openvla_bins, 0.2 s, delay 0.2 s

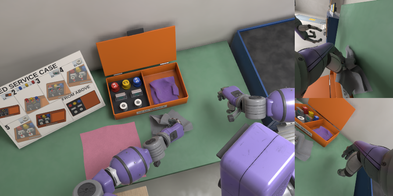R 319 26 1250, 2 40 92, -34 -86 39, 45, tips 15 17 124, 23 77 125, 6 77 125, -10 40 66. L 101 122 1320, -14 -30 94, -97 24 -7, 0, tips 15 -42 122, 21 -54 125, 4 -52 124, -13 -48 122. Base. Camera 1300, -3 -41 -91

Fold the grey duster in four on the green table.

128 128 128 128 128 128 120 128 128 128 128 128 128 128 128 128 128 128 128 127 128 128 144 124 129 0 128 128 128 128 128 128 128 128 128 128 128 128 128 128 128
